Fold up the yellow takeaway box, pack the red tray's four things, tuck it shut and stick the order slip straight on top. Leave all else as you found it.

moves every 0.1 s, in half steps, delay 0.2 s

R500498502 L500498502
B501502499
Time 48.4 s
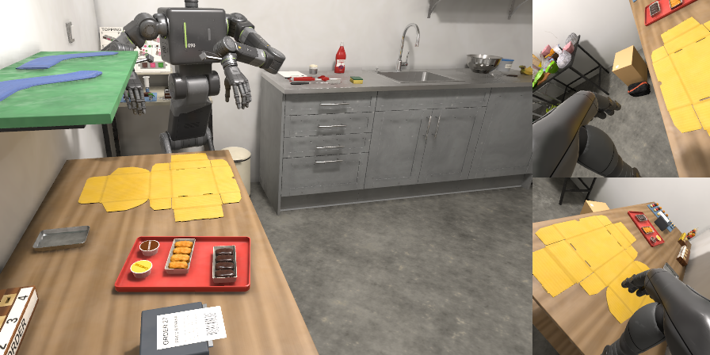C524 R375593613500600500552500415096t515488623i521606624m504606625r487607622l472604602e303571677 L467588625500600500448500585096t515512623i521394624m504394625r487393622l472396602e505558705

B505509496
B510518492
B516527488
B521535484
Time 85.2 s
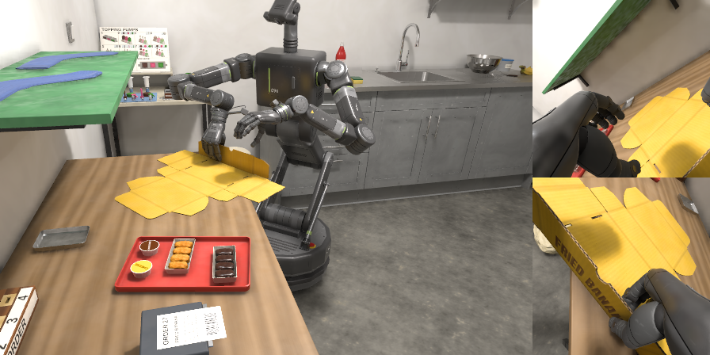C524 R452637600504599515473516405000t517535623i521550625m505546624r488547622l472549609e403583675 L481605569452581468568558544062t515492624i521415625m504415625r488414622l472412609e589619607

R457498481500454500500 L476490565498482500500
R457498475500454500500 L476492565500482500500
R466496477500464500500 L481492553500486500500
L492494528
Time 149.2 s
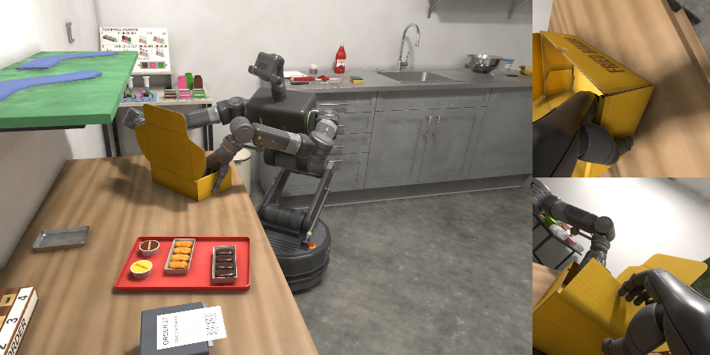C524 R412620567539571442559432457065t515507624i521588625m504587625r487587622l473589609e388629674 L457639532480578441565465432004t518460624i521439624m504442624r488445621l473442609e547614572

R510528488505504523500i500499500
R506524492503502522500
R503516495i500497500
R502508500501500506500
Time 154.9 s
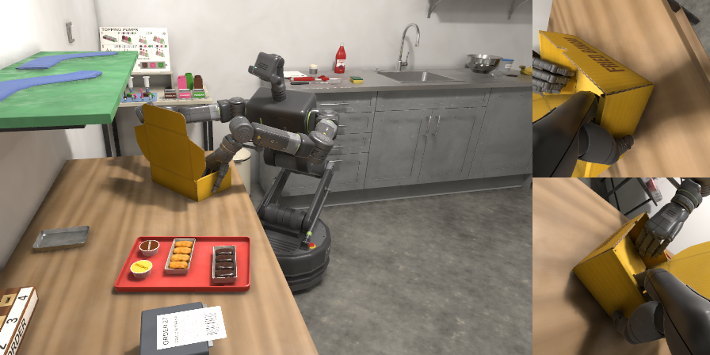C524 R409637569489594467587493450019t517546619i521582625m504579625r487576621l472588610e389617667 L457639532480578440565465433004t519459623i521438624m504442625r488445621l473442609e546614572

Ri499482497m500491498r500496500
R498494502i500482497
R498494502t502517491r500496500
R497492505m500493499
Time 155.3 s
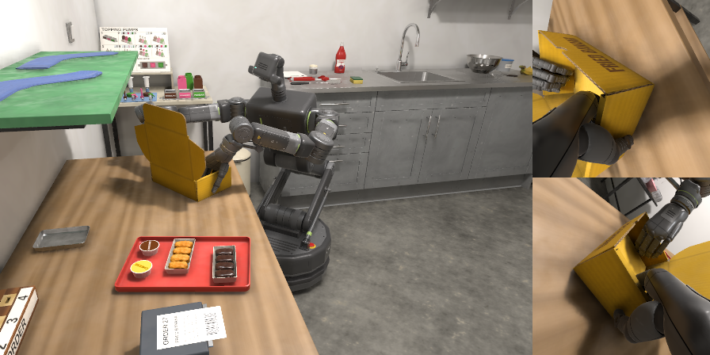C524 R408637569489594467587493450014t516548619i521578625m504576624r487573621l473587610e389617667 L457639532480578440565465432004t519459623i521438624m504442625r488445621l473442609e547614572

Rt502517491m500493499
Ri499484497m500493499
Rm500492499r501496499
hold
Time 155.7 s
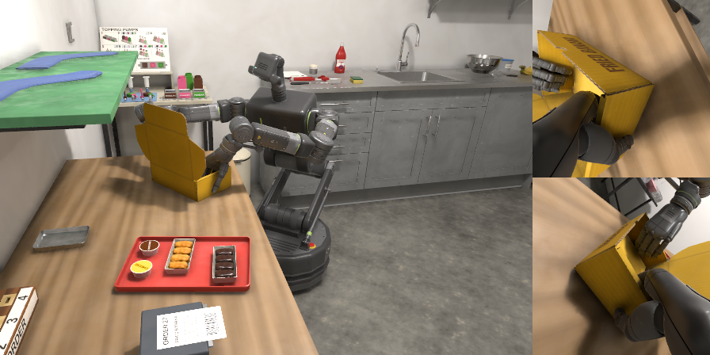C524 R408637569489594467587493451010t516550619i521576625m504574624r487572621l472587610e389617667 L457639532480578440565465432004t519458623i521438624m504442625r488445621l473442609e547614572

Rt503517491i499485497r500496499
hold
Rt503517491m501494498
Rt503517491i500487497m500494498r500497500
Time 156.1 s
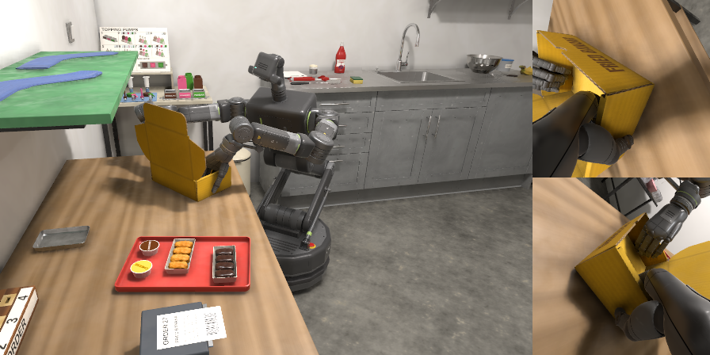C524 R408637569489594468587493451006t516551619i521573625m504571624r488570621l473588610e389617667 L457639532480578441565465432004t519458623i521438624m504442625r488445621l473442609e547614572

R498494502
R498492502t503517491r501496500
R498490502i499487497m500494499
R499490504t503517491r500495499 Lt501476488i501505500m500502499
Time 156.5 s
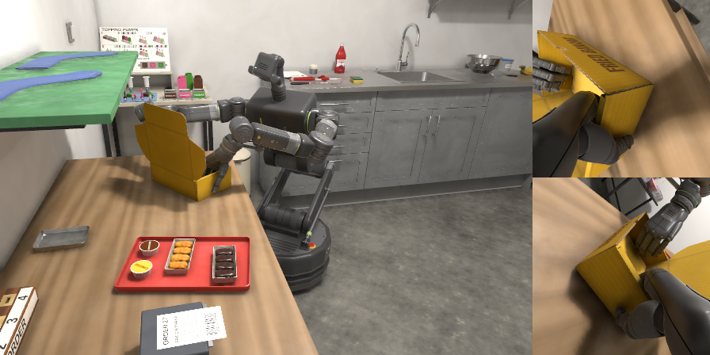C524 R408637570488594468587494450004t516552619i521571625m504570624r487569621l472588610e389617667 L457639532480578441565465432004t519458623i521438624m504442625r488445621l473442609e547614572

R497492505t503518490
hold
R497492503
Ri500486497m501493498
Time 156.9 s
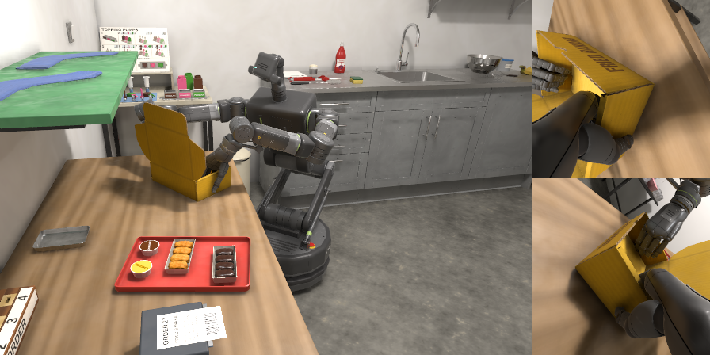C524 R407636570488594468587494450003t516552620i521571625m504570625r487569621l472588610e389616667 L457638533480578441565465432004t520458623i521437624m504441625r488445621l473442609e546614572

R497492505
R497492505
L506512499
hold
hold
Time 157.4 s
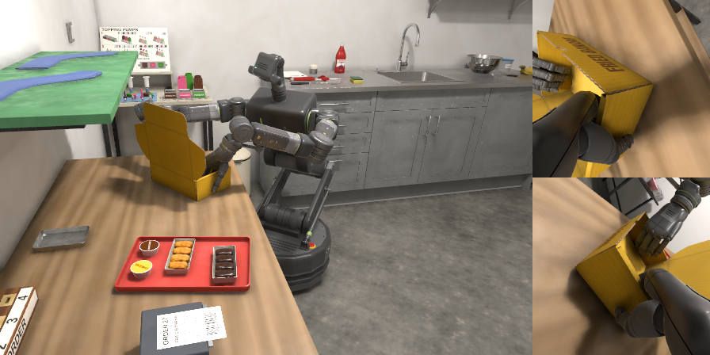C524 R407636570488594468587494450003t516552620i521571625m504570625r487569621l472588610e389616667 L457638533480578441565465432004t520458623i521437624m504441625r488445621l473442609e546614572

R498494502490498510500t503517491i499487497m500493498
R498496502481494525500t503514492i499488497m500494498
R500496502474492532500t502512494i499489498
R500498502474492532500t502511495i499490498m500495499l500502499
R498500502475492534500t501510495r501496499
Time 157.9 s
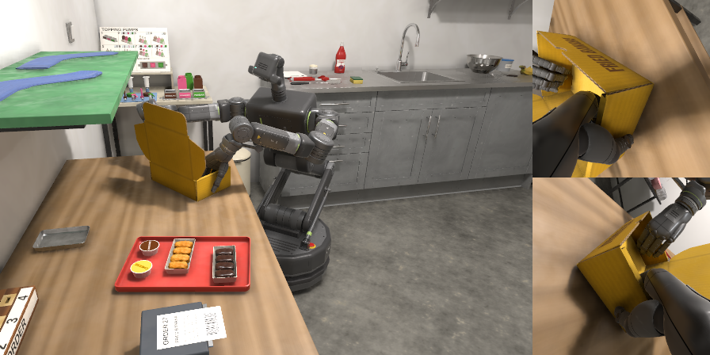C524 R407636570479590461588500452004t517552620i521572625m504570625r487568621l472588610e388616670 L457638533480578441565465432004t520458623i521437624m504441625r488445621l473442609e546614572

R498500502477492534500i499490498r501497499
R498498500482496522500t500509495r501498499
Rt498508496m500496498
Rt496509496i500488498m500495498
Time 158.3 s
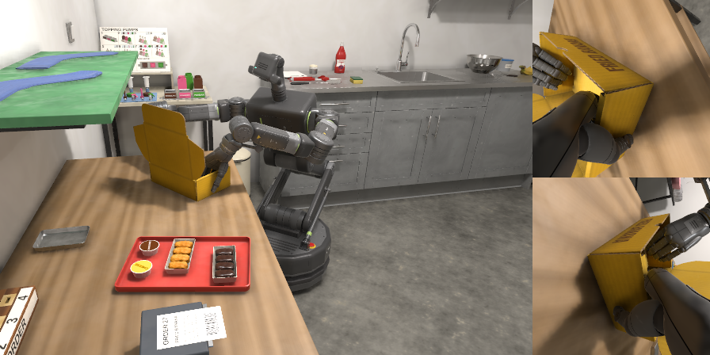C524 R406636569463577448589512456004t520553620i521573625m504570625r488567621l473586610e386617674 L456638533480578441565465432004t520457623i521437624m504441625r488445621l473442609e546614572

hold
hold
R500502502
R500508502t495508495
R500514502i499489497
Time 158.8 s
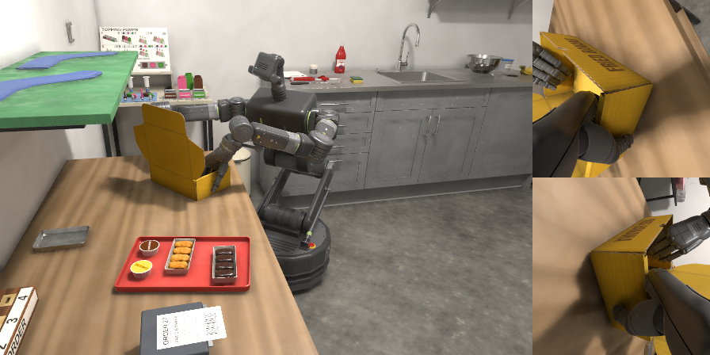C524 R406636569463576447589513455004t520553621i521573626m504570625r488567621l473586610e386617674 L456638533480578440565465432004t520457623i521437624m504441625r488445621l473442609e546614572

R498520502 Lm500504498
R498524502
R498530500497498507500
R498534500t499511495r499499500
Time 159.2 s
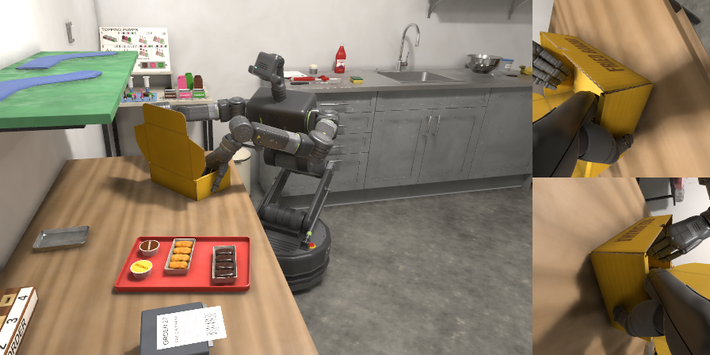C524 R406636569463577447589511455004t519552620i521572625m504569625r488567621l473586610e386618675 L456638533480578440565465432003t520457623i521437624m504441625r488445621l473442609e546614572

R498536500
R498538500
R498540500
hold
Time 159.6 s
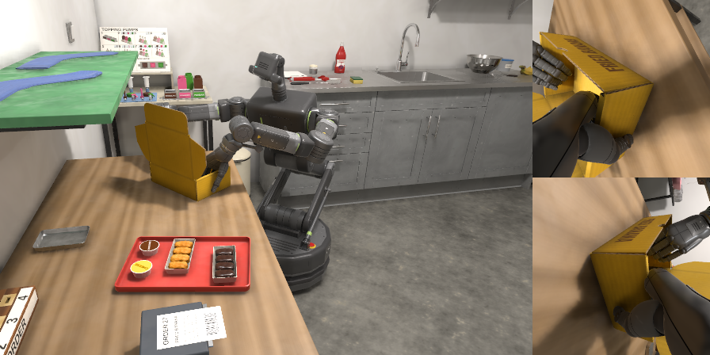C524 R406637569464577447589510455004t518552620i520572625m504569625r487567621l473586610e386618674 L457638533480578440565465432003t520457623i521437624m504441625r488445621l473442609e546614573

R498542500
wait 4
R507530511497504513500 L507506496499506496500
R515520523497510513500 L505500497499514496500
R526516533496516511500 L505500497499518496500
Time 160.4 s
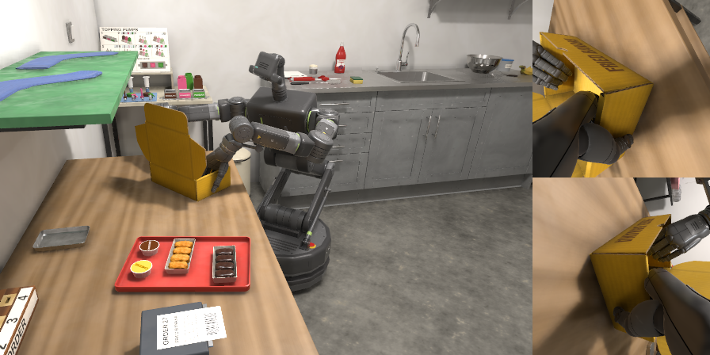C524 R407637569465577447589510455004t518552621i520572625m504569624r487567621l473586610e386619675 L457638533480578440565465432003t520457623i521437624m504441625r488445621l473442609e546614573

R534516542496518511500 L507500496499520496500
R538516543496522511500 L506502499500522498500
R541518544498524511500 L504502499498526498500
R543518544498524509500 L502502500498528498500t499479489i500509498
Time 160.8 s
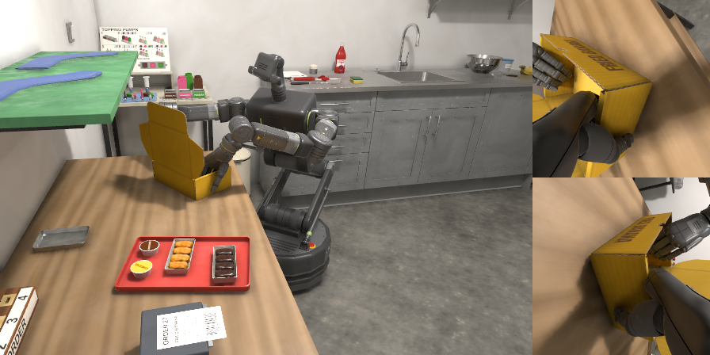C524 R411637575458577452582511444004t518552621i520572625m504570625r487567621l473587610e385618679 L456638533473578444555465425003t521456623i521435625m504440625r488445621l473442609e545613573

R545518545498524509500 L500502500500528498500
R547518545500526508500 L500502502500528498500
R549518542500526508500 L498502502498526500500
R548518540500526508500e506494480 L499502504498526500500
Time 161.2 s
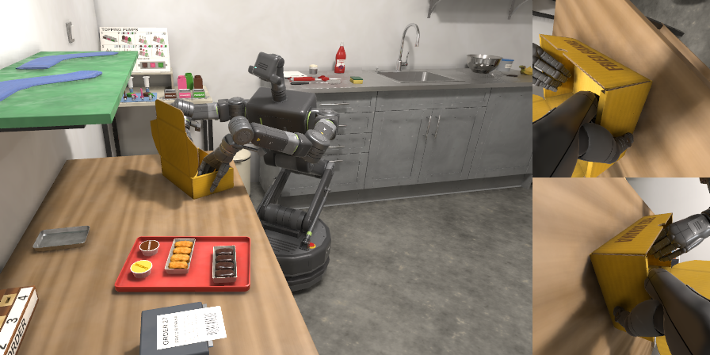C524 R418637583450577461571511431004t518552621i520572625m504570625r487567621l473587610e385617680 L455638534464578449540464416003t521456623i522435625m504440625r488445621l473442609e541613574

R548518538500526510500 L499502504500526500500
R545518537500524510500 L497502507500526498500
R544518533500522510500 L497504507500524498500
R540522530502520508500 L497506507498520498500
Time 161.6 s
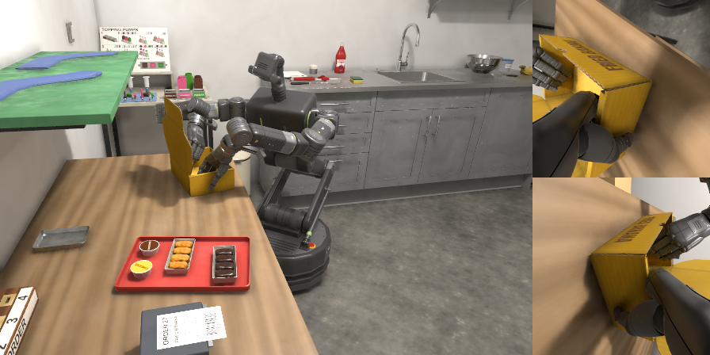C524 R426637590443577471557511419004t518552620i520572625m504570625r487567621l473587610e386615676 L454638535455578457525464410003t521456623i522435625m504440625r488445621l473442609e538612575

R536524525502516510500 L499510504500518500500
R524524517502510510500 L500510502
R515524511
hold
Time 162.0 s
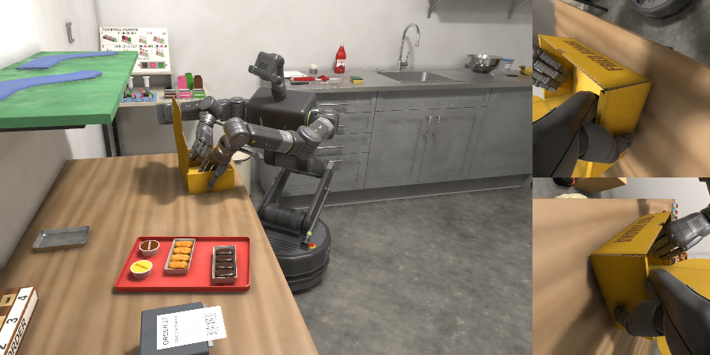C524 R432637595440577478546510412004t517552620i520572625m504570625r487567621l473587610e388615670 L453638537449578463513464407003t521456623i521436625m504441625r488445621l473442609e534611577

hold
R507518505t500505497i500495499m500497499r500499500l500501500 L502508498498500498500t499489495i500504499m500502499
R507512505t501500500i501500500m500499500r500499500l500499500 L502506498t500499500i500501500m500500501
R508510500t500499500i500501500m500501500r500501500l500501500 L502502500t500501500i500499500m500499500r500499500l500499500
R511506495t500498500i500501500m500502500r500502500 L501498504t500501500i500498501m500498500r500498500l500498500
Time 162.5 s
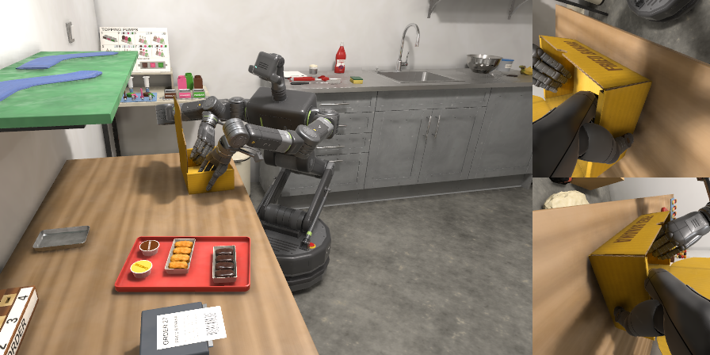C524 R432637596440577478545509411005t517552620i520573625m504570625r487568621l473588610e388615670 L453638537449578463512464407004t521457623i521436624m504441624r488445621l473442609e534611577

R514496491t499498500i500502500m500503500r500503500l500503499 L503488505t500501499i500497500m500497499r500497500l500497500
R518484490502498510500t499498500i500503500m500503500r500503500l500503499 L507476511t499501499i500496500m500497500r500496500l500496500e506484499
R528456498t499484501i500508500m500508500r500508500l500508497 L517450513t497514500i500489500m500491500r500491500l499489500e512472497
R539430510498502502500t498474501m500506500r500506500 L526428517502500500500t494520500i500483501m500490501r500485501l499487500e514464499
